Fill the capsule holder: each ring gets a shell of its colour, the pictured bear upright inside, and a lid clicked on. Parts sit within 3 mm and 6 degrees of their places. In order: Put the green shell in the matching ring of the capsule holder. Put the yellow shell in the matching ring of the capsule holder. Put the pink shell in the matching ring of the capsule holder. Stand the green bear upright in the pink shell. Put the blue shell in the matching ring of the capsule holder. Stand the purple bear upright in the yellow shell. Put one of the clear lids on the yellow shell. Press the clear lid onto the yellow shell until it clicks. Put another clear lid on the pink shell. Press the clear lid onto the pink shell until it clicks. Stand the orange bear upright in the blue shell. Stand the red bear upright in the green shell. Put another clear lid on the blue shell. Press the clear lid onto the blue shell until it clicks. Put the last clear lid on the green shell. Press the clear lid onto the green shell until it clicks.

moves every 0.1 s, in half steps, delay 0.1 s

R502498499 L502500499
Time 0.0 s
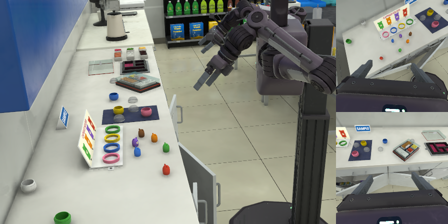C522 R534640794425566504496489599110e658608804 L522626607439579510541521589110e616607562

B500503497
L502498499 B499512491
B499523482
B499534473
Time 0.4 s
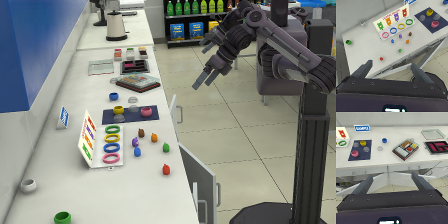C522 R535640794425566505497489599110e659608801 L521626608439579510542521588110e614607560

B499544466
B498552461
B498556457
B499559454
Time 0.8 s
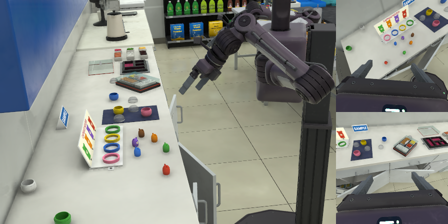C522 R543640783426566512507489599110e667608779 L511626598441579517551521584110e600607543

B499560452
B499558454
L500500500 B499555457
B499549462
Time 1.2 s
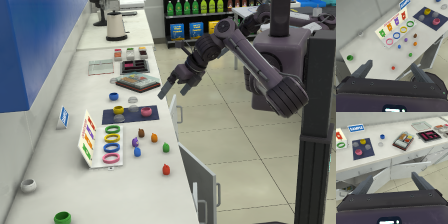C522 R554639764429566524522489597110e676608745 L493626588444579526564521574110e574606522

B499540468
B499531476
B499520484
B499509493
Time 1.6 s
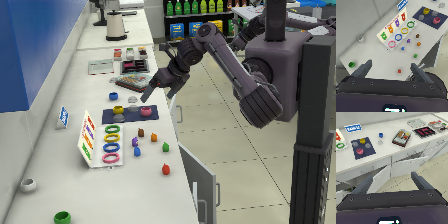C522 R558639754431566530531488594110e678608721 L482627583447579531570520569110e555606509

hold
hold
hold
hold
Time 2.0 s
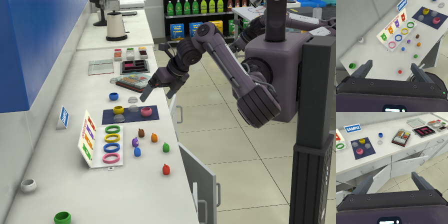C522 R559640754431566531532489594110e679608718 L481626584447579531571521568110e552606507

R500498496
hold
hold
hold
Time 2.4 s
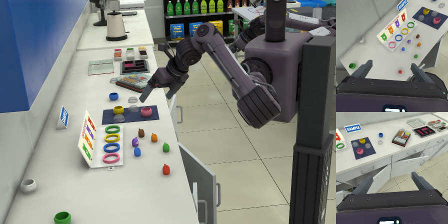C522 R559640753431566531532489594110e679608718 L481626583447579531571521568110e553607507

L489510487501492497500e515490499
L472522471502484495500e530476501
L452534453504478494500e542456508
L436544440504474494460e538444512
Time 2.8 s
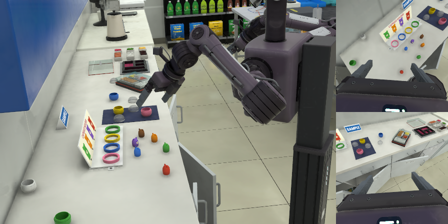C522 R559640753431566531532489594110e678608718 L478629581447580529567519572110e556604508

L431550434503472492460e507456510
L427552431503470492460
L426554432504470491500
L428554433504470491466
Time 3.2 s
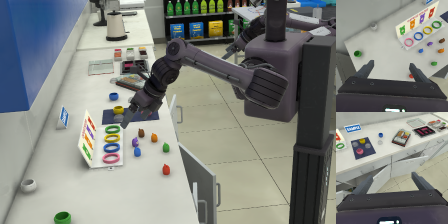C522 R559640753431566531532489594110e679608718 L461641565447583518549512586093e558595509

L430552432503470492500
L430552432503470492500
L431552434503470492500
L429552435504470494500
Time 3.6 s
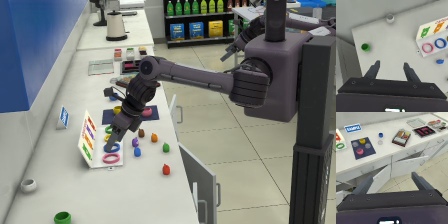C522 R559640753431566531532489594110e679608717 L445653550451586509529506596066e547594510

L429552435504470494500
L429550435503472492500e428538514
L429550435503472492500e424550518
L430552437503470492500
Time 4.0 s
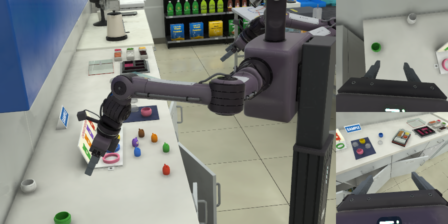C522 R559640753431566531532489594110e679608717 L428665535455589501508503600066e532600513

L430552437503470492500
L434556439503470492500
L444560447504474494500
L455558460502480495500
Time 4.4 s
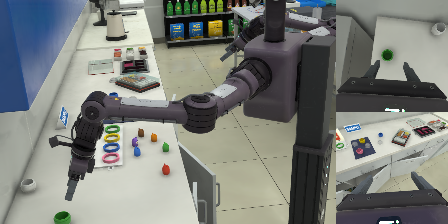C522 R559640753431566531532489594110e679608717 L413677521462592494485500599066e515615520

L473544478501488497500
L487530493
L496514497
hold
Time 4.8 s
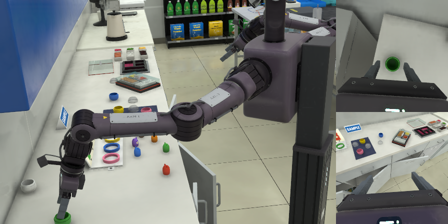C522 R559640753431566531532489594110e679608717 L408686516464593492478500598066e506623528

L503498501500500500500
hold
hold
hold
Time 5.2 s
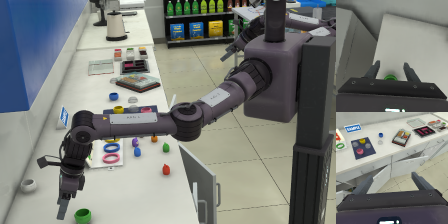C522 R559640753431566531532489594110e679608717 L407687516464593492478500598066e506624528

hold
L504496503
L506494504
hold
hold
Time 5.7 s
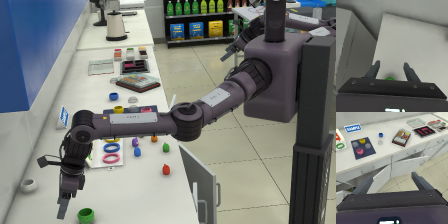C522 R559640753432566531532489594110e679608717 L408686516464593492478500598066e506623528

hold
L511496504500508500500
L523494506500518500500
L541494506500524500500
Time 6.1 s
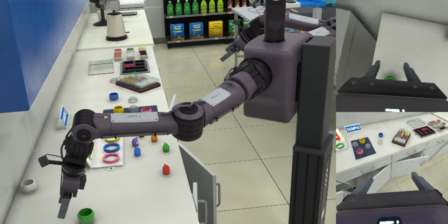C522 R559640753432566531532489594110e679608717 L409686517464593493482500598066e507623527

L555498511500530500500
L561510514500532500500
L561522514499532498500
L546530511501532497500
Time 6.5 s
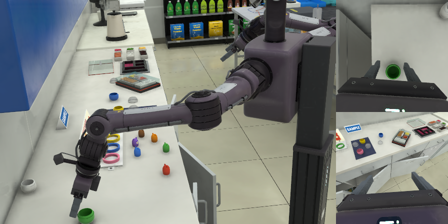C522 R559640753431566531532489594110e679608717 L420688519464593501505501600066e517612518

L524532508502530499500
L511528504500522500500
L504518500500512500500
hold
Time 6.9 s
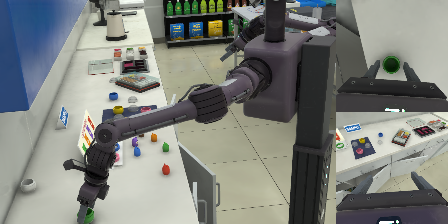C522 R559640753432566531532489594110e679608718 L425694520466594508524500597066e521606517

hold
hold
L503498501500500500478
hold
hold
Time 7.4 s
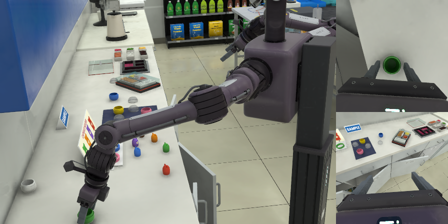C522 R559640753431566531532489594110e679608717 L425695520466594509525500597066e521607517

hold
hold
hold
hold
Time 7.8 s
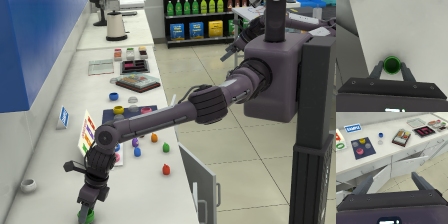C522 R559640753431566531532489594110e679608717 L425695520466594509525500597049e521607517

hold
L503498501500500500494
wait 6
L504476503
L504452507
L503426523500502500500e509494496
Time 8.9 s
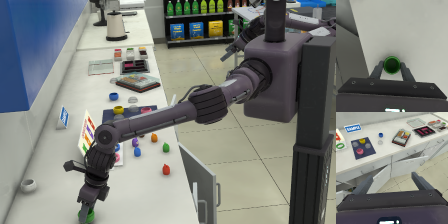C522 R559640753432566531532489594110e679608717 L425693521466594509525500597048e521606517

L504414543500504500500
L504426570500506500500
L503452590500506500500
L501474605500506500500
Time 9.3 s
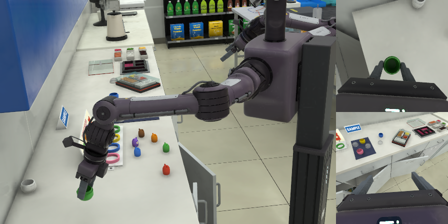C522 R559640753431566531532489594110e679608717 L425677530466593510527500596048e522605516

L503490608500506500500
L504498610500508500500
L504500610500508500500
L504500610500506500500
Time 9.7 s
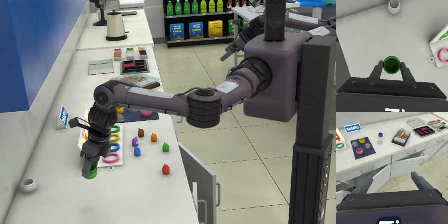C522 R559640753432566531532489594110e679608717 L425674553466594511532501595048e517612519

L503500608502506499500
L504500601502508499500e454530541
L503500595500508500500e462502535
L501498596501506502500e458494541
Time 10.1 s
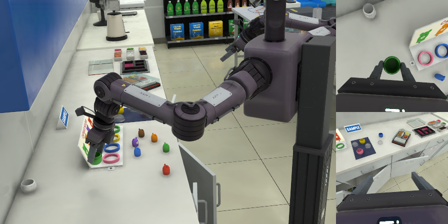C522 R559640753432566531532489594110e679608717 L426675574467594513536500593048e507622527

L505500603501506502500e454494550
L505500607500506500500e453496557
L503500608500506500500e454500564
L503502608500508500500e455490567
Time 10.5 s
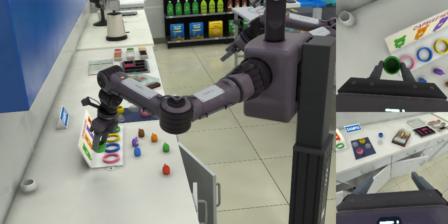C522 R559640753431566531532489594110e679608717 L426675600468594515542500591048e497621537

L504502610501508502500e459482570
L503498608501506502500e463474572
Re497498504 L503498608500506500500e466466580
L503500608500508500500e473462585
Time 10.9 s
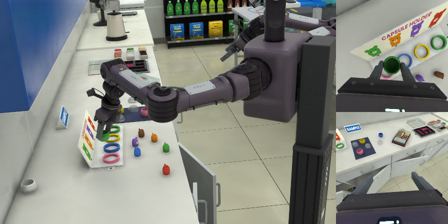C522 R559640753432566531532489594110e679608717 L426676624468593516546500589048e488618553

L503500608500508500500e479472587
L502500606501506502500e482482594
L503500608501506502500
L504504606502508499500
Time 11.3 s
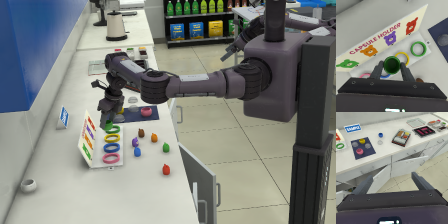C522 R559640753431566531532489594110e679608717 L426676649469594517551501586048e483611572

L504512606502508499500
L503526595501506502500
L503540577
L502544548
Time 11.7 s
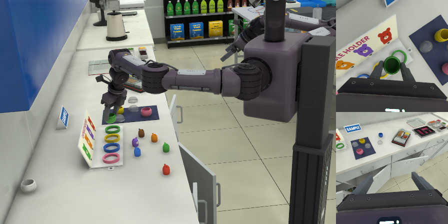C522 R559640753432566531532489594110e679608717 L427678670471594519555500583048e483611594

L501538520
L501526502
L501512497
L503504496
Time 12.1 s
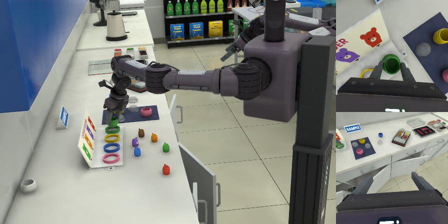C522 R559640754431566531532489594110e679608717 L427687679470593519556501583048e485615602

hold
hold
hold
hold
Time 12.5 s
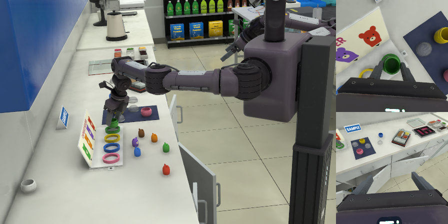C522 R559640754431566531532489594110e679608717 L427688679470593520556500583048e485616602

hold
L500498496
L499500494
L500500491
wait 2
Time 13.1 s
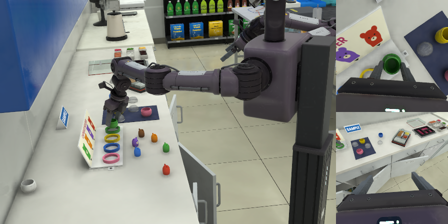C522 R559640754431566531532489594110e679608717 L427689678470593520556500583048e485616601

hold
L501510497500502500500
L499520498
L499520498
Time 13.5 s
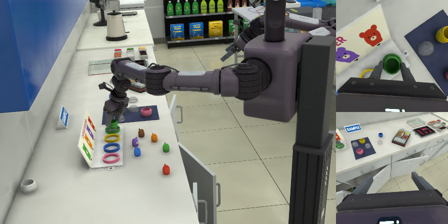C522 R559640754431566531532489594110e679608717 L427690678470593520556501583048e485616601

L501514497
hold
hold
hold
hold
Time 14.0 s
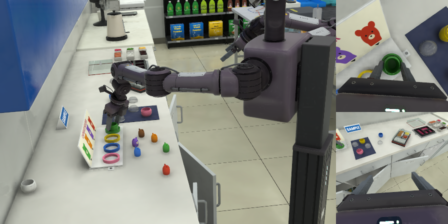C522 R559640753431566531532489594110e679608717 L426693679470593520556501583048e485618602

L500500496499500498513
hold
L503500496500500500500
hold
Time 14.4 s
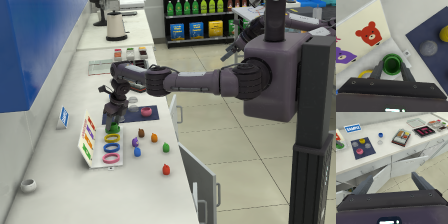C522 R559640754431566531532489594110e679608717 L426693678471594519556500583048e485618602

hold
hold
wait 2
L501482497
L500464496
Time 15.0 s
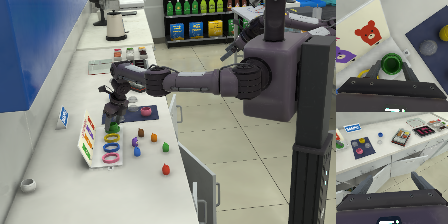C522 R559640754431566531532489594110e679608717 L426693678471594519556501583061e485618602

L502440490
L503424479503498501500
L505422457504494503500
L507434434502494504500
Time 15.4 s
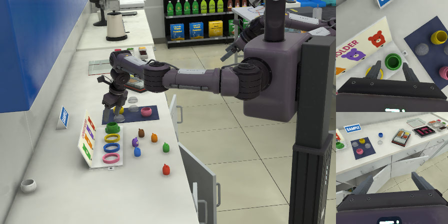C522 R559640754431566531532489594110e679608717 L427679676470593520555500583061e484613599

L507446420501494502500
L507458416501494502500e499472422
L506468423502494504500e505462426
L508478436504494503500e507472438
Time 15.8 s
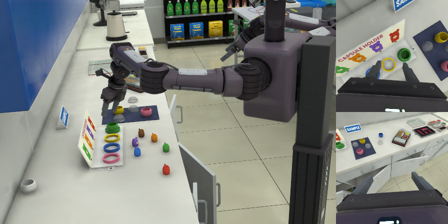C522 R559640753431566531532489594110e679608717 L428668659466592520551500586061e483607581

L505486453503494501500
L504492471500496500500
L502496486
hold
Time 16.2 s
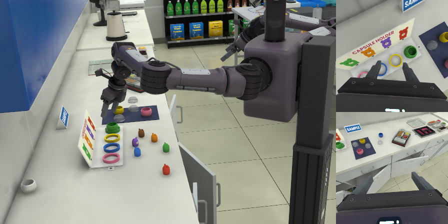C522 R559640753431566531532489594110e679608717 L429665650465591519548500588061e484603570

hold
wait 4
L502500499
hold
hold
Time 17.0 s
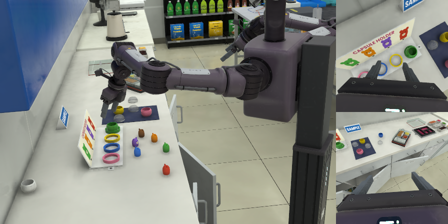C522 R559640753431566531532489594110e679608717 L429665650465592519548500588061e484603570

hold
B500497504
B500488515
B500475530
B501463545
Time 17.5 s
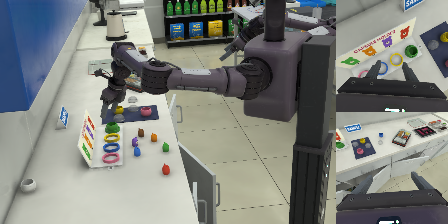C522 R557639754431566530530488595110e678608720 L429666648465592519546500589061e486603570

B502453557
B503447564
B503445567
B503447565
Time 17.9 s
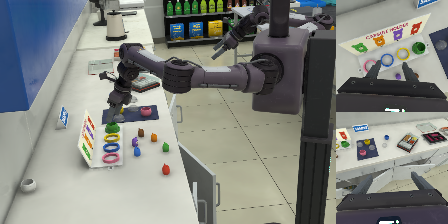C522 R545640763427566518514489598110e670608749 L436665637462592512531500595061e505603569

B502451561
L500500496 B502459552
B501469539
B500481524
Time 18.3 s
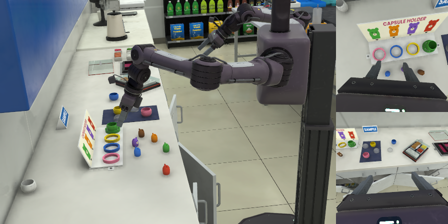C522 R531640770425566505497489599110e654608779 L444665627460592506515500599061e526603571

B500492509
L504498494501500502500 B503495502
B506489502
B510480506
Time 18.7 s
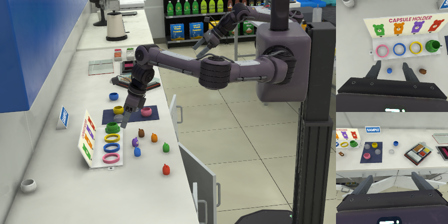C522 R525640771425566501491489599110e649608787 L448665624459591504509500600061e531603573

B514471508
B517463510
B520456512
B523451514
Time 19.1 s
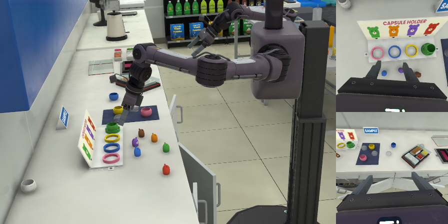C522 R518640781425566499489489599110e642608800 L444666632459591503506500600061e528603584

B526447515
B527444516
B528441517
B529439517
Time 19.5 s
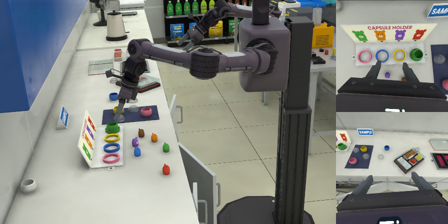C522 R505640801425566496484489598110e627608825 L437665649459591501502500600061e524603604

L503498501 B530439517
B529440517
B528442517
B527444516
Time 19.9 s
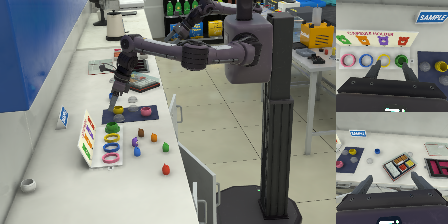C522 R488640824425566491479489597110e609608854 L428665668459591498496500600061e517603627

B525448515
B522453513
B520459511
B517466510
